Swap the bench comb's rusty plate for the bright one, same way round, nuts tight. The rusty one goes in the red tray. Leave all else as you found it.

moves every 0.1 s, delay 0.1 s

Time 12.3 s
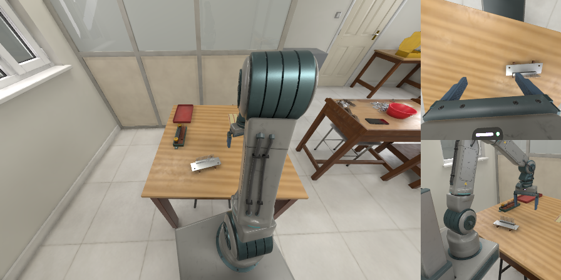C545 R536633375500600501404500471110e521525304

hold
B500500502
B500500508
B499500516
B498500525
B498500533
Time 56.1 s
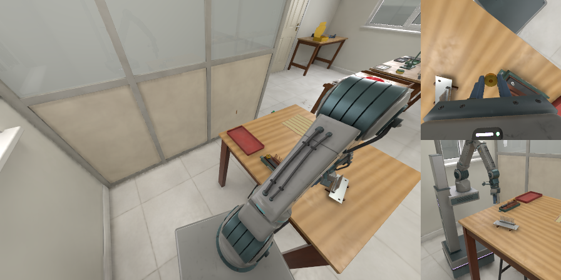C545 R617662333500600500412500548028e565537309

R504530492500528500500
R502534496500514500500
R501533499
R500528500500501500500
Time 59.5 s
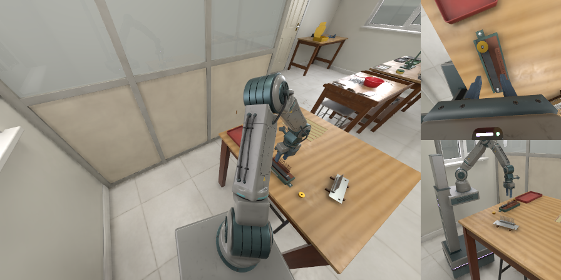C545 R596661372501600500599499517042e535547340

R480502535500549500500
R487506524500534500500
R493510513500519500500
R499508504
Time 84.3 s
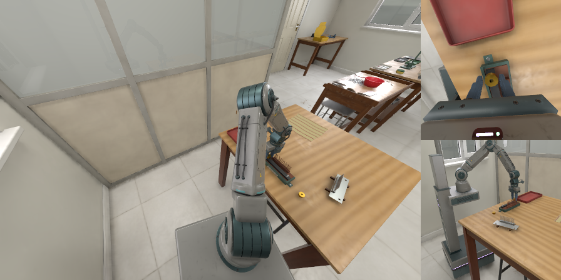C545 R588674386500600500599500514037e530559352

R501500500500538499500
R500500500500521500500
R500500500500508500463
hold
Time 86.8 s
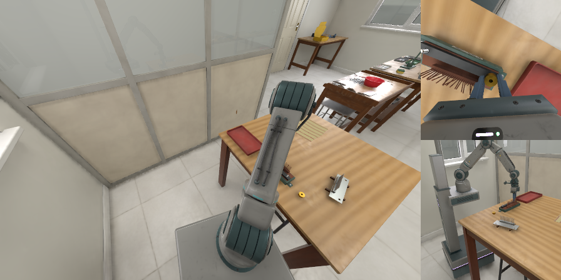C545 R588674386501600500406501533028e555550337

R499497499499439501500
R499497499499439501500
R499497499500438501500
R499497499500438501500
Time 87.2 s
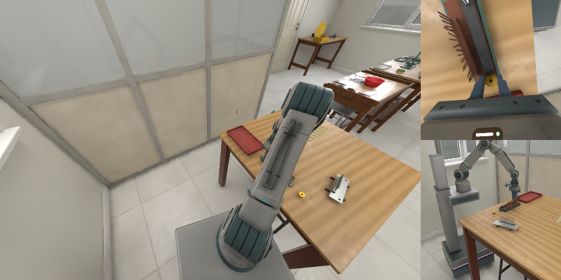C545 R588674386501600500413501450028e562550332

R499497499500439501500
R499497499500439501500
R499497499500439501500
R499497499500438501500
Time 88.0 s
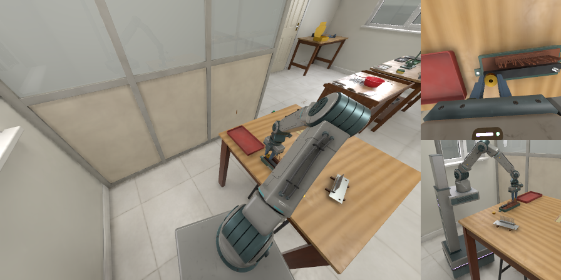C545 R588673386500600500553500415028e576553324

R500499500500462500500e515507491
R500500500500478500500
hold
hold
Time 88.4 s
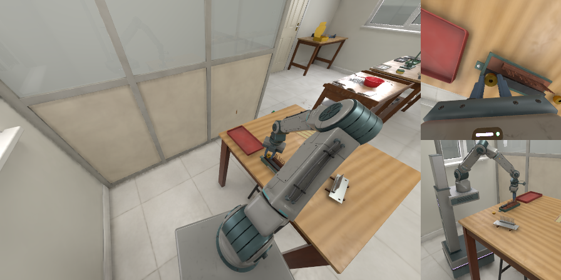C545 R588673386500600500586500449028e582556321

hold
R500493500
R500486500
R501475502500503500500
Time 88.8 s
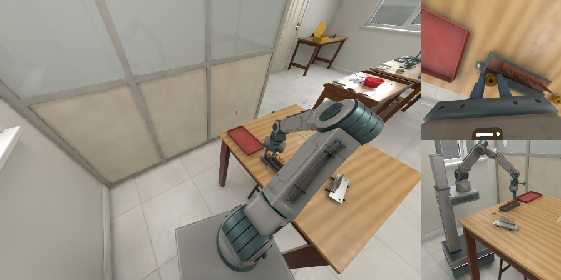C545 R588670386501600500586500448028e582555319

R504469505500508500500
R514474517500525500500
R524486529500542500500
R531496537500552500500
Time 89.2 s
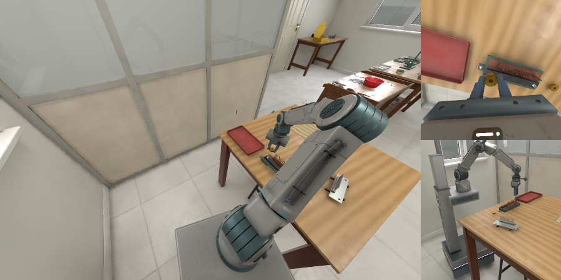C545 R593661392500600500564500423028e579553321

R531501537500554500500
R527509533500548499500
R522518527500539499500
R515526518500527499500
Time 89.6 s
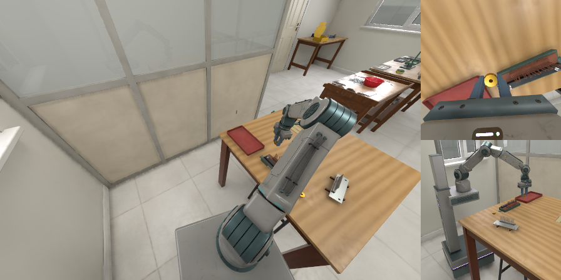C545 R605664406500600500502500400028e579564333

R509530510500516500500
R504533504500507500500
R502533501
R500528500
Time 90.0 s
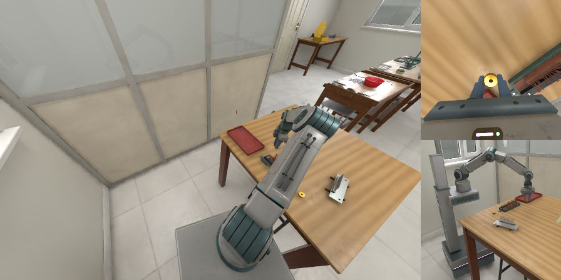C545 R607676408500600499487499401028e580571338

R500522500
R500516500
R500510500
R499505500
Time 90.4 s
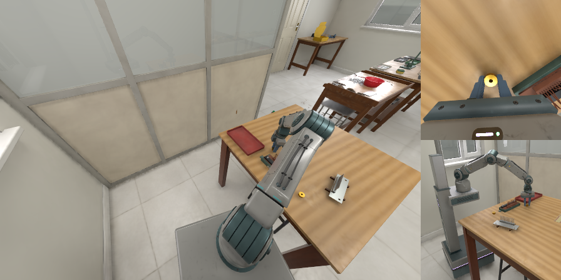C545 R607685408500600500487500401028e581577341

hold
hold
R500501500500500500514
hold
hold
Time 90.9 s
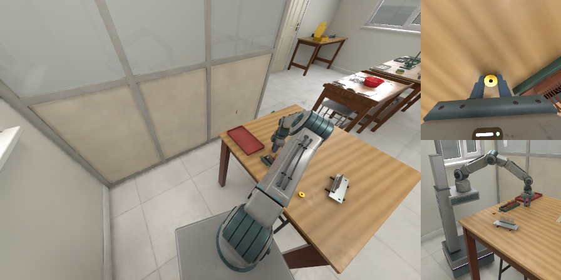C545 R607685409500600500487500401042e581577341

hold
hold
hold
R500493500
R500484500
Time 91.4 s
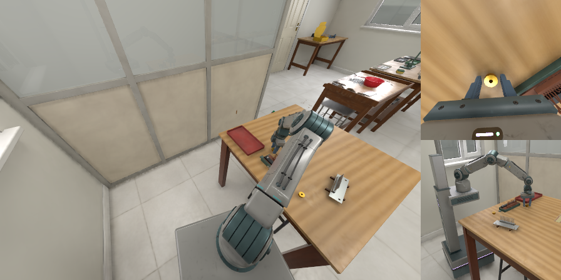C545 R607685408500600500487500401042e581577341

R500472500
R499463499
R499456496500503500500
R497456488500507500486
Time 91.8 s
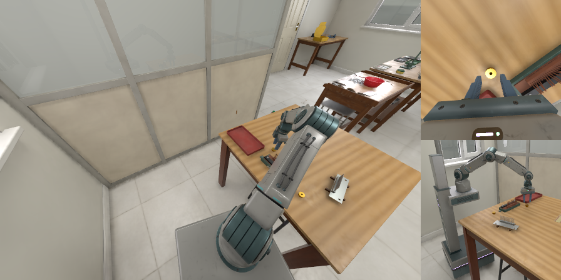C545 R607670408500600500486500401042e579569337

R494470471500518500500
R491486453500530500500
R489496442500537500500
R488498440500538500500
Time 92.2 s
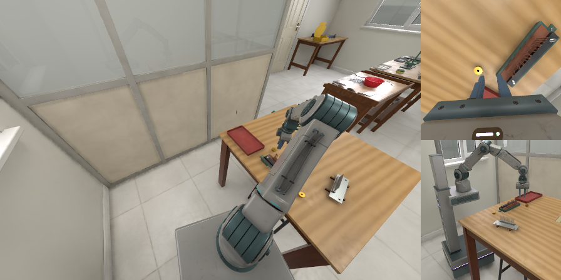C545 R604662391501600501451501413028e573553326

R489500442499536500500
R490501447499534500500
R492505458499527500500
R494509470500519500500
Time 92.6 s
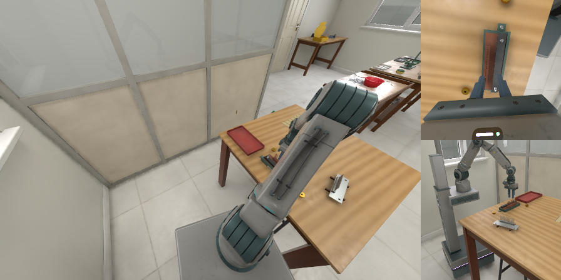C545 R600662372501600500419501441028e568543319

R497513484500510501500
R499514494
R499510499
R499505500499500500500
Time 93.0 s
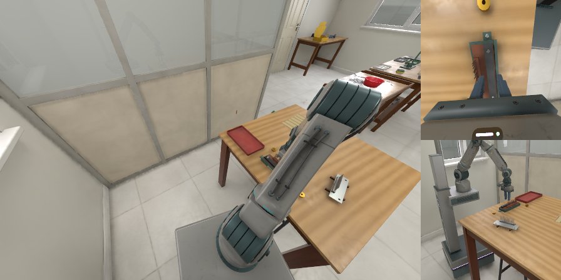C545 R599668366500600500412500452028e567543318

R500500500
hold
hold
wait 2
R501506501
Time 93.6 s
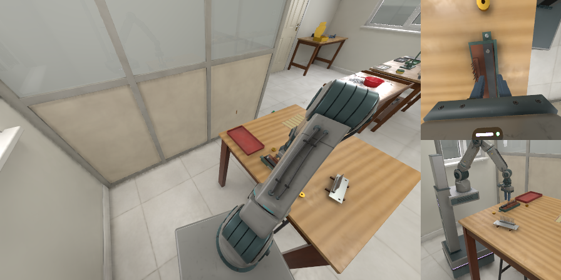C545 R599668366500600500412500453028e567543318

R501513501500499500500
R501520501
R500522500
R500519500
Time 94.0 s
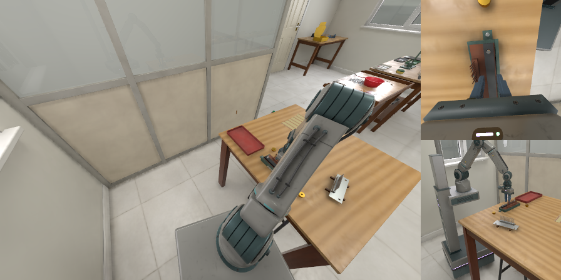C545 R599674366500600500412500452028e569545320

R500514500
R500507500
hold
hold
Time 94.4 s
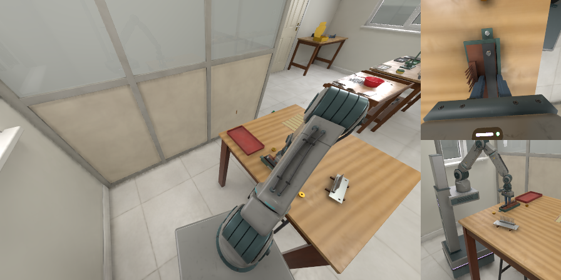C545 R599679366500600500412500452028e571549323

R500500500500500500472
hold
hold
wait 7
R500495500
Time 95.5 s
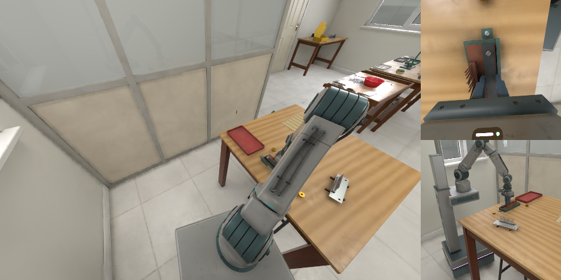C545 R599679366500600500412500452022e571549323

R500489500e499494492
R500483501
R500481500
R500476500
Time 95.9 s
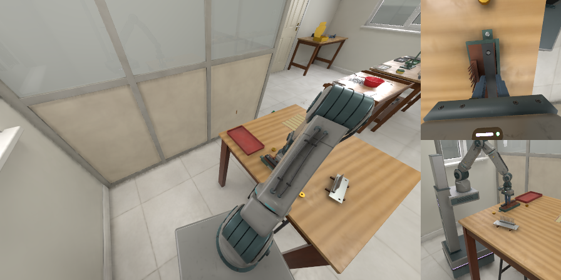C545 R599673366500600500412500452022e570546320

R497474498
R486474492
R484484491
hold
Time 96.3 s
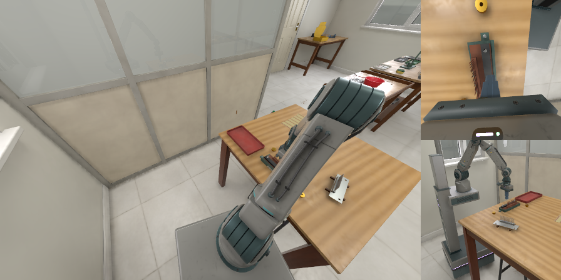C545 R596664364500600500412500452000e566541316

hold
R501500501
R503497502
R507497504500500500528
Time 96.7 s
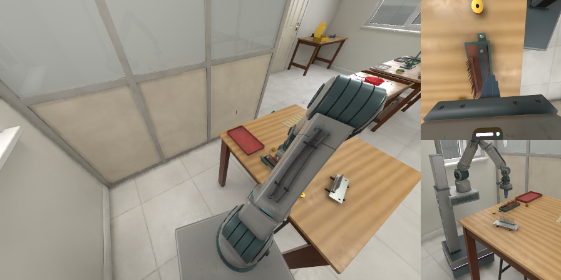C545 R595663364500600500412500452000e564539315

R510504505
R510511505
R507514504
R503512502
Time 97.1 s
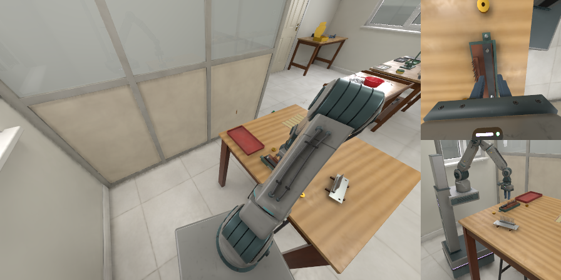C545 R599665366500600500412500452028e567541316

R500508500
hold
hold
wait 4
R500506500
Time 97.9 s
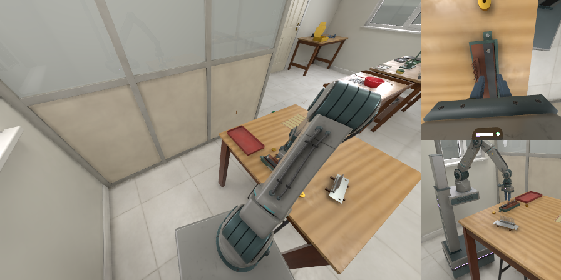C545 R599668366500600500412500452028e568543318

R500513500
R500519500
R499521500
R499518500
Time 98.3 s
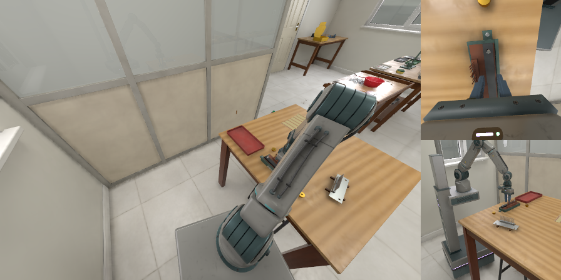C545 R599675366500600500412500452028e571547321

R500513500
R501507500
hold
hold
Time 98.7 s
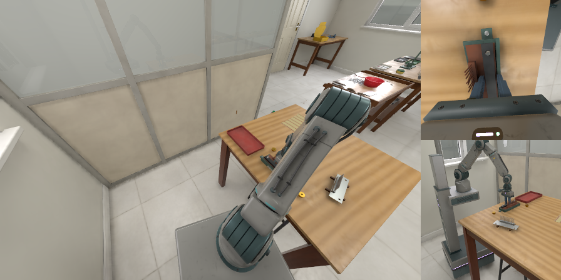C545 R599679366500600500412500452028e572549323

R499499500500500500472
hold
hold
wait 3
R500494500
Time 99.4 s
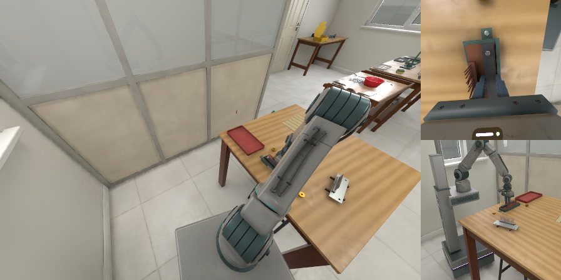C545 R599679366500600500412500452022e572549323

R500488500
R500483500
R500480500
R500475500
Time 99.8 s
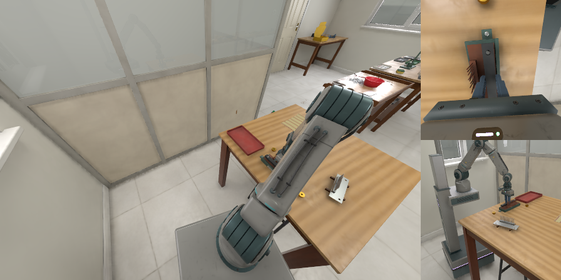C545 R599674366500600500412500452022e570546320

R498472499
R486472492
R474478485
R468493482
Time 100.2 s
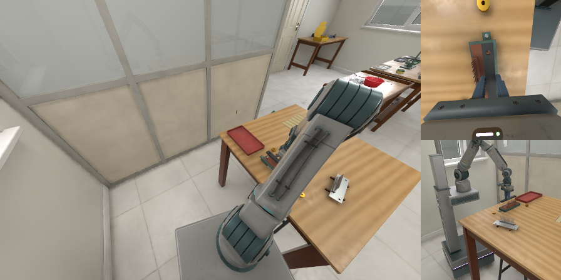C545 R597665365500600500412500452022e565541316

R471510483
R481524489
R490530494
R497533498
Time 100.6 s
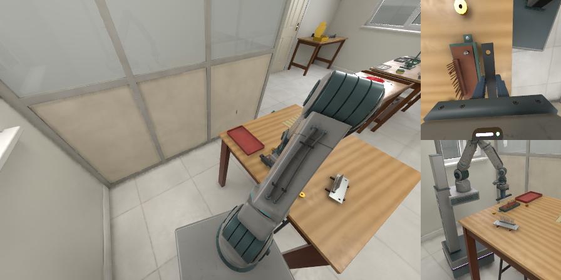C545 R585669358500600500412500452022e562539316

R499533499
R500527500
R500521500
R500514500
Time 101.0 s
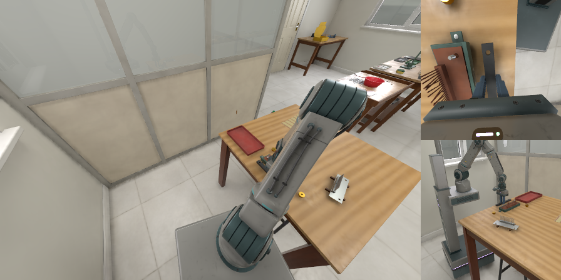C545 R585681358500600499412500452022e566544322

R499510500
hold
hold
R500500500
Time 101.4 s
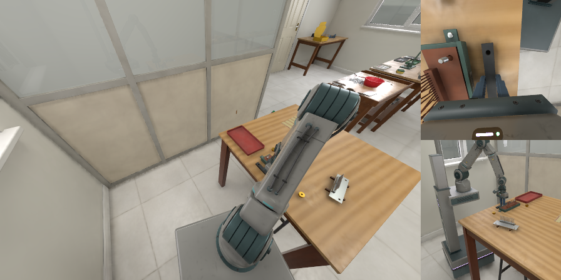C545 R585685358500600500412500452022e567547325

hold
R500501500500500500514
hold
hold
R500500499
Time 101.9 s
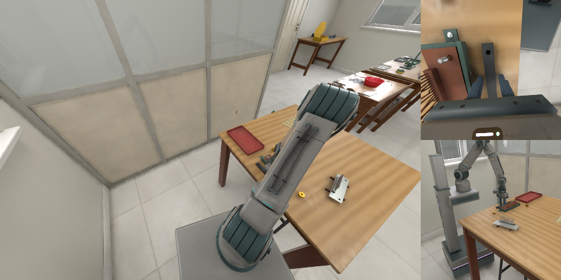C545 R585686358500600500412500452036e567548325

hold
hold
hold
R500493500
R500484500
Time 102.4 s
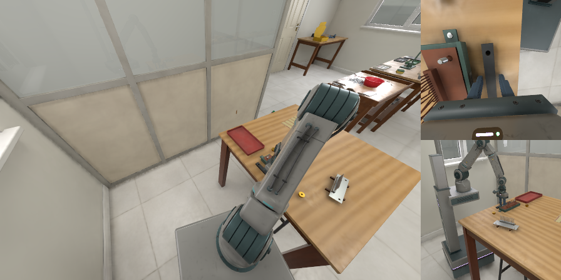C545 R585686358500600500412500452036e567547325

R500471500
R501462501
R504455503
R509456506500500500492
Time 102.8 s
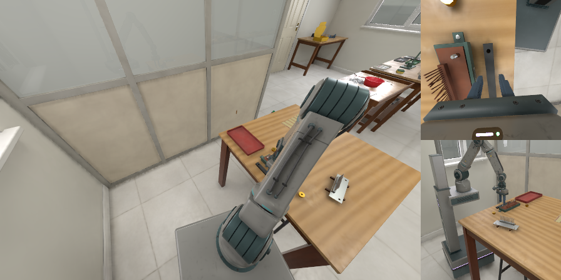C545 R585673358500600500412500452036e562539316

R524469515
R539486524
R544497528500500501500
R538501524
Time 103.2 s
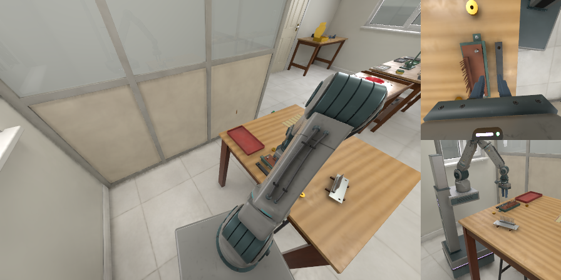C545 R594662364500600500412500452028e563538314

R525504516
R514507509
R506506504
hold
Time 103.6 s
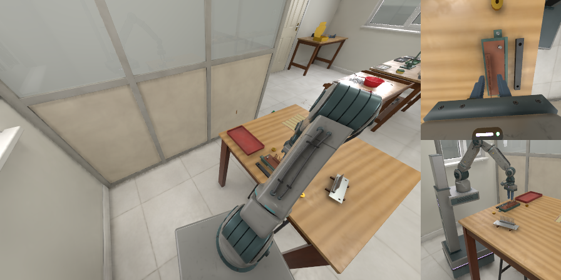C545 R606664371499600500412499452028e570545318

hold
hold
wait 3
R500505500
R500511500
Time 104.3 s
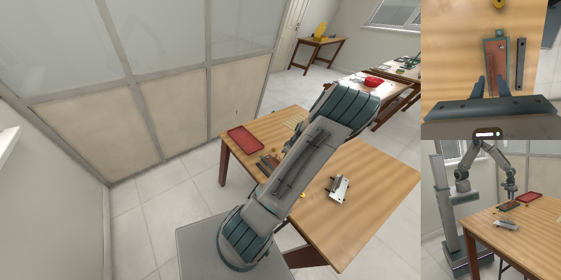C545 R606664371500600500412500452028e571545319

R500519500
R500523500
R500523500
R500521500
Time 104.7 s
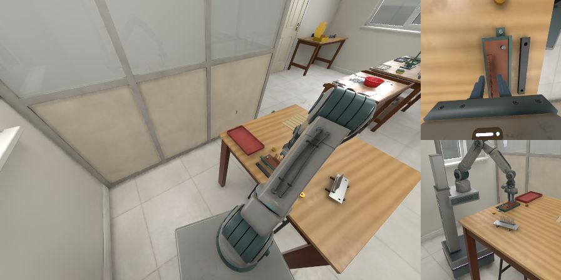C545 R606671371500600500412500452028e573549321

R500516500
R499511500
R499506500
hold
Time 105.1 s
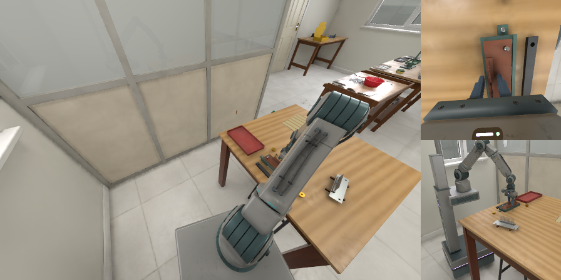C545 R606678371500600500412500452028e575552324

hold
R500499500500500500472
hold
hold
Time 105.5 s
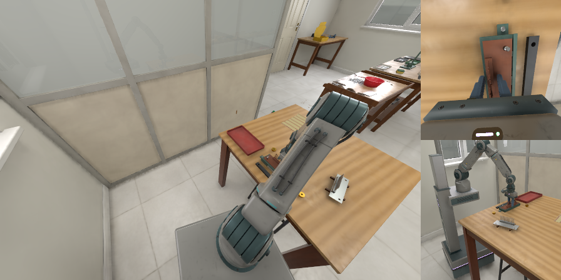C545 R606679371500600500412500452013e575553324

hold
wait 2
R500494500
R500488500
R500482501
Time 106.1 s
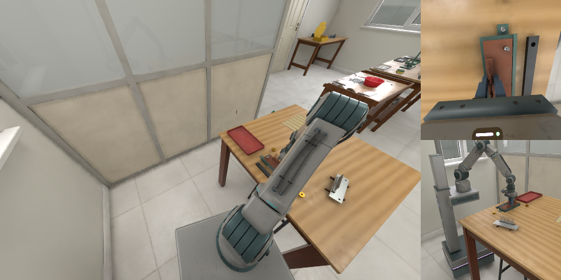C545 R606678371500600500412500452014e575552324

R500480500
R500476500
R498475503
R491478515
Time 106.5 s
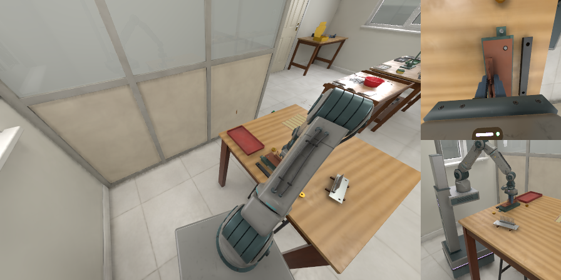C545 R606670371500600500412500452014e571547320

R482485529
R473491543
R468496549
R466498553
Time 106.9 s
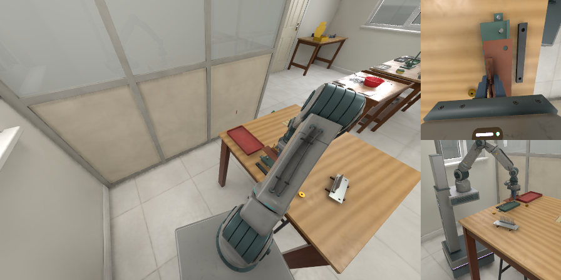C545 R598665384500600500412500452014e566549328

R466499553
R466498553
R466498552
R466498553
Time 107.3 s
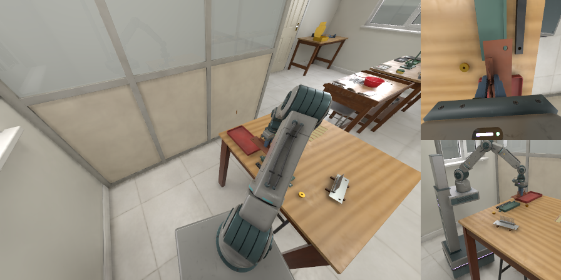C545 R584665406500600500412500452014e560556340

R467499552
R470501547501501500500
R475505538
R483512526
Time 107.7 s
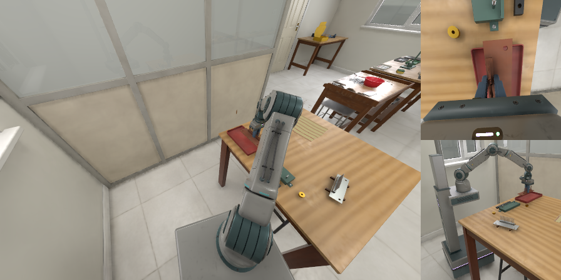C545 R573665425500600500412500452014e554565349

R490518516
R496519507
R498515502
R500507500500500500500
